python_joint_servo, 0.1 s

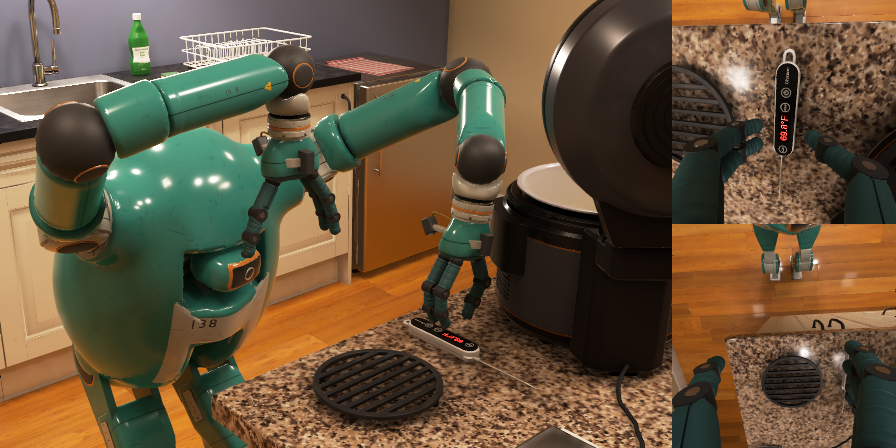R joints 147 54 -76 106 127 -97 -3, 371 -35 186, 0 0 -100, 0 100 0, 126, tips 0 -75 146, 12 74 147, -12 74 147. L joints 145 68 -111 97 -55 71 138, 522 155 58, 0 -16 -99, 1 99 -16, 46, tips 0 32 146, 12 -31 147, -12 -31 147. Torso joints 385. Camera 1292 -765 645, -70 62 -35, 66 75 1
right.servo_j([2.569, 0.948, -1.324, 1.848, 2.219, -1.691, -0.048])
right.gripper.move(0.126)
right.move_thumb(0.000, -0.075, 0.146)
right.move_index(0.012, 0.074, 0.147)
right.move_middle(-0.012, 0.074, 0.147)
left.servo_j([2.529, 1.185, -1.939, 1.701, -0.962, 1.245, 2.404])
left.gripper.move(0.046)
left.move_thumb(0.000, 0.032, 0.146)
left.move_index(0.012, -0.031, 0.147)
left.move_middle(-0.012, -0.031, 0.147)
torso.move(0.385)

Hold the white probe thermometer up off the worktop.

left.servo_j([2.523, 1.178, -1.938, 1.699, -0.964, 1.239, 2.405])
left.gripper.move(0.047)
